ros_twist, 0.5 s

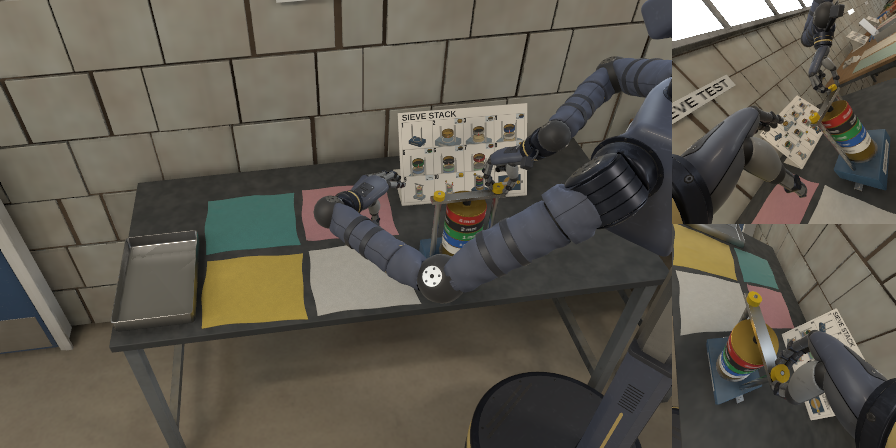R 403 -71 290, 0 1 -100, 99 11 0, 24, tips 14 25 125, 24 63 126, 6 65 125, -10 43 56, -22 42 51. L 553 206 328, 2 -58 -82, -3 82 -58, 96, tips 15 12 123, 21 -106 124, 4 -106 125, -13 -107 122, -28 -104 102. Base. Camera -143 1088 1324, 51 -51 -69, -73 -69 -3

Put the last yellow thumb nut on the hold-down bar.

right_twist: {linear: {x: 0.001, y: -0.001, z: 0.000}, angular: {x: 0.00, y: 0.00, z: 0.00}}
right_gripper: {position: 0.049}
right_thumb: {thumb_x: 0.001, thumb_y: -0.018, thumb_z: 0.000}
right_index: {index_x: 0.000, index_y: 0.035, index_z: -0.002}
right_middle: {middle_x: 0.000, middle_y: 0.027, middle_z: 0.000}
right_ring: {ring_x: 0.001, ring_y: -0.002, ring_z: 0.011}
right_little: {little_x: 0.000, little_y: -0.003, little_z: 0.009}
left_twist: {linear: {x: 0.000, y: 0.000, z: 0.000}, angular: {x: 0.00, y: 0.00, z: 0.00}}
left_gripper: {position: 0.096}
left_thumb: {thumb_x: 0.000, thumb_y: 0.000, thumb_z: 0.000}
left_index: {index_x: 0.000, index_y: 0.000, index_z: 0.000}
left_middle: {middle_x: 0.000, middle_y: 0.000, middle_z: 0.000}
left_ring: {ring_x: 0.000, ring_y: 0.000, ring_z: 0.000}
left_little: {little_x: 0.000, little_y: 0.000, little_z: 0.000}
cmd_vel: {linear: {x: 0.000, y: 0.000}, angular: {z: 0.000}}
